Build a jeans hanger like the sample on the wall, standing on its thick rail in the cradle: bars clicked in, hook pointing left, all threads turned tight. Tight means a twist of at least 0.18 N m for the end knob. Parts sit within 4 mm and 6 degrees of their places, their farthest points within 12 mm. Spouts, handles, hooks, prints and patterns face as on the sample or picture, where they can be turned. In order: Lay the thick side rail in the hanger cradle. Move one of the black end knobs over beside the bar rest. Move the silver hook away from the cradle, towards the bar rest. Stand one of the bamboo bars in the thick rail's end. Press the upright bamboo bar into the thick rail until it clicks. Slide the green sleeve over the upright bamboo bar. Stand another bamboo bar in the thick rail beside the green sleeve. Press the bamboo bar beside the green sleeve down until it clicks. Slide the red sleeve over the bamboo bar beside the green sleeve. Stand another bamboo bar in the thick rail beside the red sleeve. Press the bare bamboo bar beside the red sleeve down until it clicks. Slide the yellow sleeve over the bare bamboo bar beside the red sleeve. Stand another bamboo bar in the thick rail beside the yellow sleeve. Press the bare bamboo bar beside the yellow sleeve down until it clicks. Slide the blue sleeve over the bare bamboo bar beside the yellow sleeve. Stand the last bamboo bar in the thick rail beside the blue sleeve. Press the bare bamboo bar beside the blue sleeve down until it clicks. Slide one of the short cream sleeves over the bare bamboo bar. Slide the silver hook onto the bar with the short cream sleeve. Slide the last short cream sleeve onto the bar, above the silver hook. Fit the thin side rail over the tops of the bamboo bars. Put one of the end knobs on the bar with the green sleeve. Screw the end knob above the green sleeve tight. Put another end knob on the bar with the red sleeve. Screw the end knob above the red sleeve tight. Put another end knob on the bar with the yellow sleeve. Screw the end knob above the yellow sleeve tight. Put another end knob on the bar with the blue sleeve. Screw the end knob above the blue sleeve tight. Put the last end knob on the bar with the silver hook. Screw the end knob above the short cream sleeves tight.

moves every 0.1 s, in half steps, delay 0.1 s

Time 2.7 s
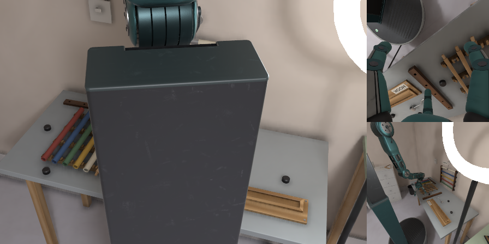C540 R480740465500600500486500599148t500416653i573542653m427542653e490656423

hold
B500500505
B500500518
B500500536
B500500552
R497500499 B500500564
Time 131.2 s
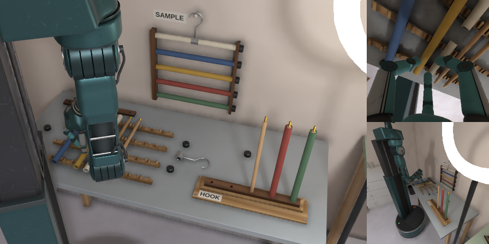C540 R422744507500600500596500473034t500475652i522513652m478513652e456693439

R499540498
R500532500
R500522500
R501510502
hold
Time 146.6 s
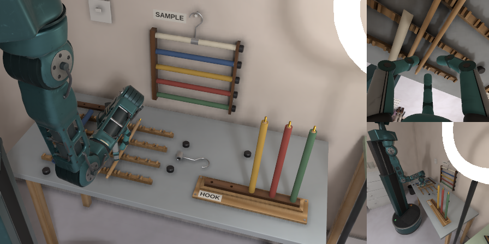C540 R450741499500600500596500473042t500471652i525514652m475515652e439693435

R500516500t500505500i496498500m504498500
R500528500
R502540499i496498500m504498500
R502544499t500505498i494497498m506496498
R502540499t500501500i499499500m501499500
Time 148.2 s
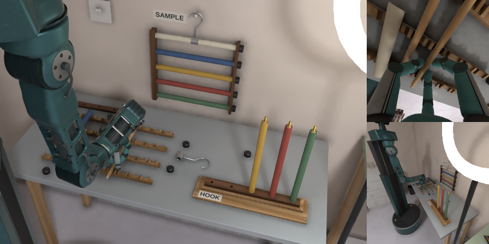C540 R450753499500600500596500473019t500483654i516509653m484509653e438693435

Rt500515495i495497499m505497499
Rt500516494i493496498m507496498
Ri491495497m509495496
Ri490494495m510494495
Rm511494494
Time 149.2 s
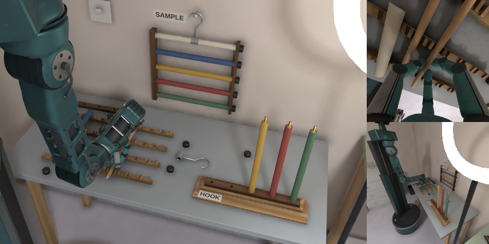C540 R450752499500600500596500473015t500486656i514508653m486508653e438693435

R503446501
R518436496506504495500
R539436489515508490500
R558450482523510484500
R570464478528512479500
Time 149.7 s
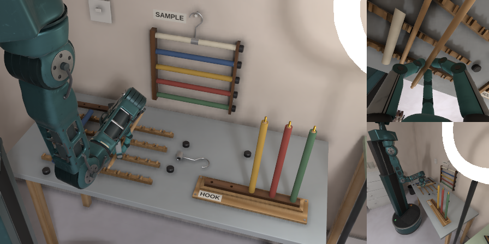C540 R454739498503600505595498470015t500485656i514508653m486508653e438693433

R573476477529514477500
R575482476529514477500
R573486477527514478500
R574488478527514478500
R574490478529516477500
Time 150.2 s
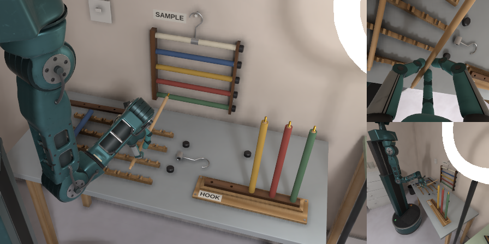C540 R475732493525592530590490457015t500485656i514508653m486508653e430693422

R573492477529516477500
R572492478529514477500
R572492478528514475500
R572494478528516475500
R572494478527516478500
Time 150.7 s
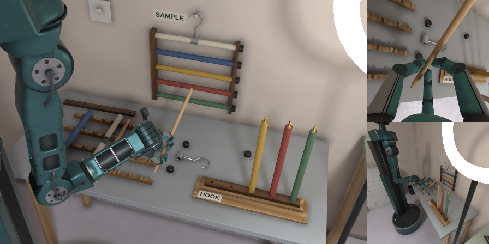C540 R495729488547575547580486442015t500485656i514508653m486508653e423693421

R571494476527516478500
R569494477526514476500
R567496478526514476500
R567496478528516475500
R566496476528516475500
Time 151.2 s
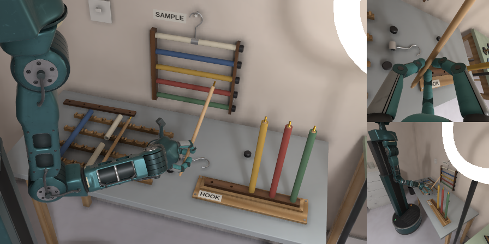C540 R513727482566551555569487429015t500485656i514508653m486508653e423693424

R566498476526516476500
R567500478527516478500
R567504478527516478500
R566508476526518476500
R564512477524518477500
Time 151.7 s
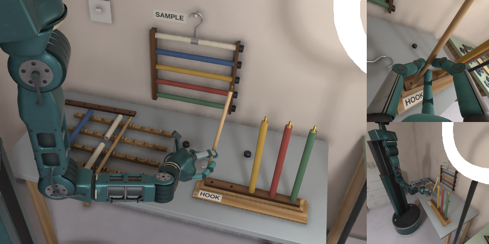C540 R531727476582522553556493417015t500485656i514508653m486508653e432693426

R556520478523516479500
R548524480519514484500
R533524486513510489500
R521518492507506492500
R509512496
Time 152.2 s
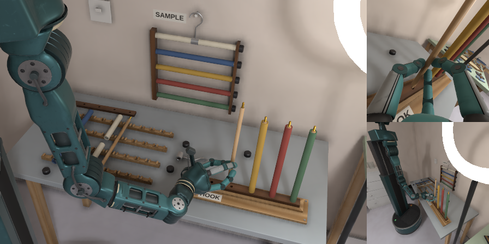C540 R544731471589501545545500411015t500485656i514508653m486508653e447693427

R502504499
hold
hold
R500504500502502499500
R500506500
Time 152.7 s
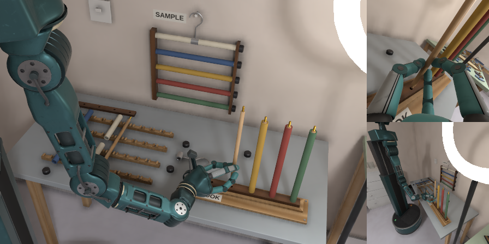C540 R544732471590500544544500410015t500485656i514508653m486508653e448692427

R500508500502500499500
R500510500
R500512500
R500512500
hold
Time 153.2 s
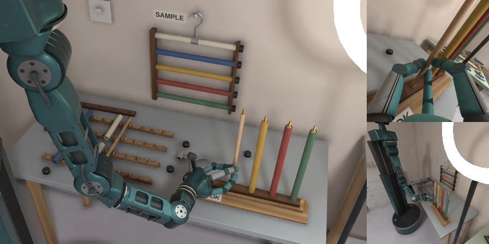C540 R544734471590498544544501410015t500485656i514508653m486508653e451692427

hold
hold
R498504501
R498498501
R498494501
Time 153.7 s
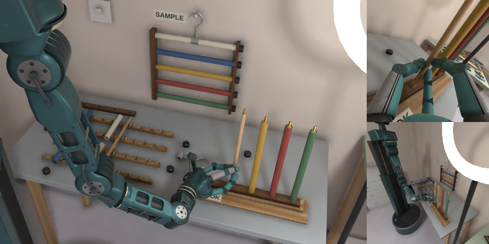C540 R545734471590498544544501410015t500485656i514508653m486508652e451692427

R498490501
R500490500
hold
hold
hold
R499500498501500497500
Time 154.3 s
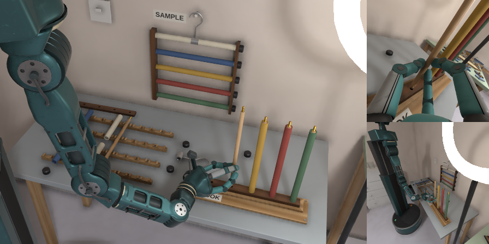C540 R544732471590499544544501410014t500485656i514508653m486508652e449692427

R499502498
R499502498501500497500
R501502497501500497500
R501506497
R500510500
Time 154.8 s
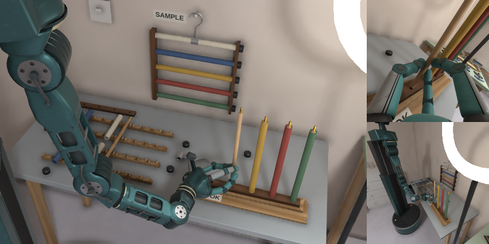C540 R544733470590497544544500410014t500485656i514508653m486508652e450692427

R500512500
R500510500
R500506500
hold
hold
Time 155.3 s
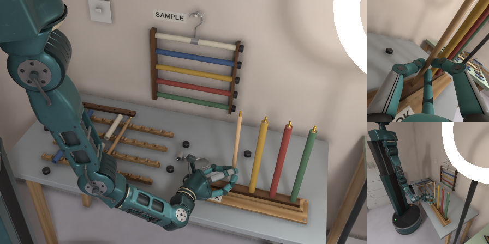C540 R544735471590497544544500410014t500485656i514508653m486508652e453691427

hold
R500502500t500508497i500500499m500500501
R500506500t500499500i499500500m501500500
R500508500i501500500m500500499
R500508500t500499499i501501500m499501499
R500506500t500499499i502501500m498501500
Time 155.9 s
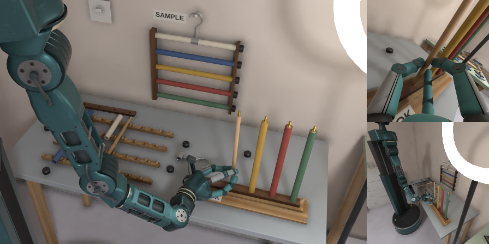C540 R544736471590497544544500410017t500483656i514508653m486508653e454691427

Rt500498499i503502500m497502500
R491500496t500491498i507504500m492505500
R479500490t500489498i510506500m489506500
R462500481t500493498i507504500m492504500
R453494477t500498499i503502500m497501500
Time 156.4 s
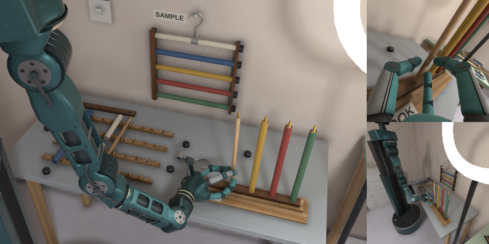C540 R542737470590497544544500410034t500474654i521512653m478513652e452692427

R453466479t500501499i499500500m502499500
R463434485500502500500
R474406493500504500500
R487392500500504500500t500501500
R496386506500504500500
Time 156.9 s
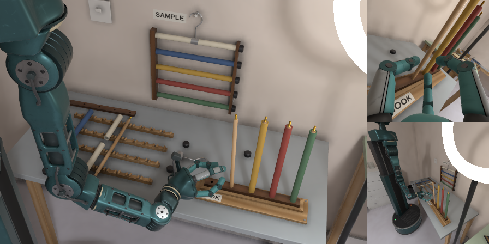C540 R532726465590498543543500410037t500473653i523513653m477513653e431693426

R502386508500504500500
R504386509500504500500
R507386510498502501500
R508388512498502501500
R509390513500504500500
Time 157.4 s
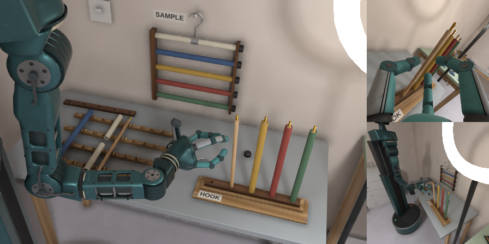C540 R533694467592500540540500408036t500474653i523513653m477513653e421692425

R512402514
R511418513502502499500
R509442509
R505464506500502500500
R504482503
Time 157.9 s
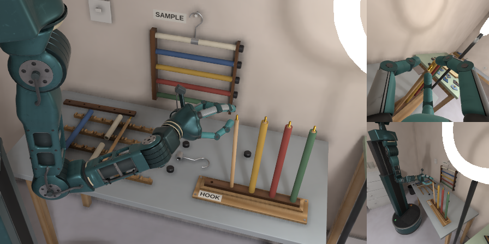C540 R535674470593500538538500407036t500474653i523513653m477513653e425693425

R501492502500500500500
R500500500
hold
hold
hold
R503500492
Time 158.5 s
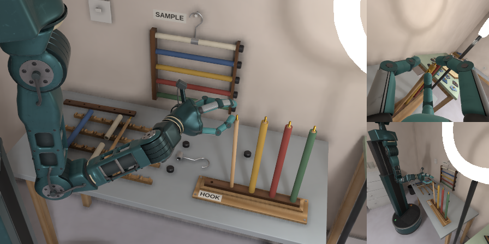C540 R535672470593500538538500407036t500474653i523513653m477513653e427693425

R509500482
R517498467
R523498457
R531500464
R538502478
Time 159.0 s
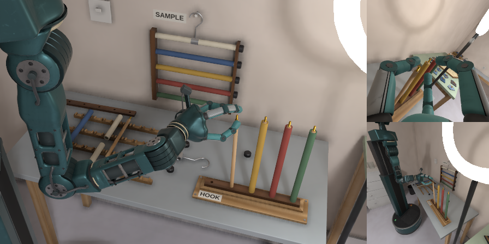C540 R539671463593500538538500407036t500474653i523513653m477513653e429693426

R532510493
R521518501
R509520504
R504516503
R504512504
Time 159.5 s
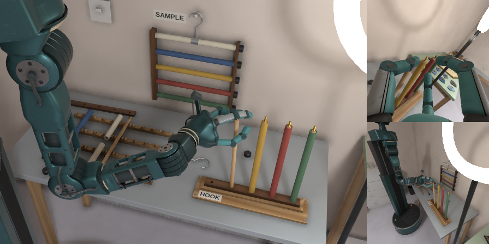C540 R545674462593500538538500407036t500474653i523513653m477513653e435693426

R511512508
R516512514
R519514515t500499500
R515518513
R513526509
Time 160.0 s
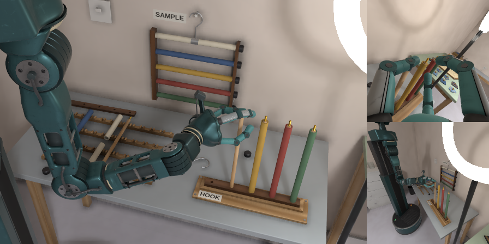C540 R548675465593498538538501407038t500472653i523513653m477513653e438693426

R513534504t500502499
R513542503t500503499
Rt500504499
Rt500505499
Rt500506499
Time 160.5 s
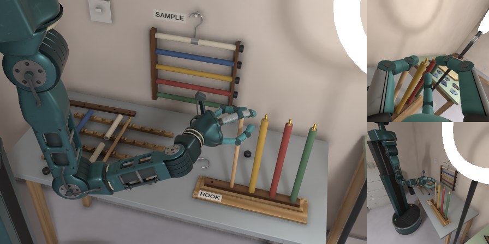C540 R548675465592496538538503408039t500470653i523513653m477513653e439693426

hold
Rt500507498
R510532502t500507498
R509524500t500507498
R506510499t500507498
R504494498
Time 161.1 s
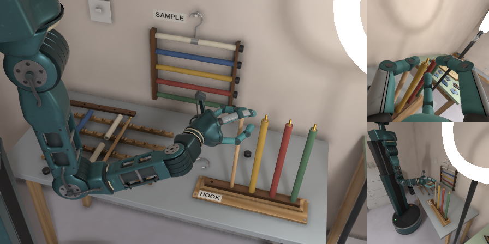C540 R548675465592498538539502408036t500474652i523513653m477513653e438693426

R501474497
R494452501t500498501
R475456504t500496501
R461470506t500496501
R462486505
